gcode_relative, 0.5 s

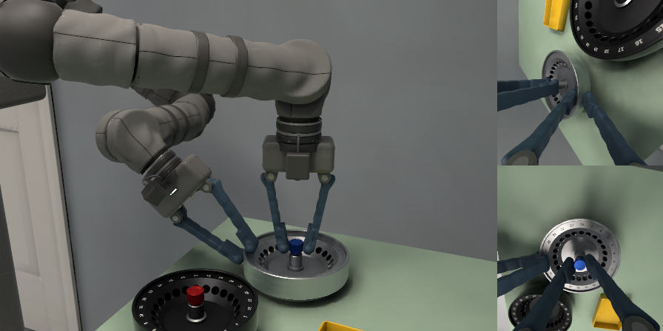R 645 72 65, 0 0 -100, 95 30 0, 20. L 564 58 44, 72 12 -68, -67 -11 -73, 12. Camera 851 -578 407, -38 87 -31, 92 40 0

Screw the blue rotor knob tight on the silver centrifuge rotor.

T1 G91 G1 X-0.5 Y0.2 Z-0.5 A0.1 B-0.2 C-59.6 S0.3
T2 G91 G1 X0.0 Y0.1 Z0.0 A0.0 B0.0 C0.0 S9.5
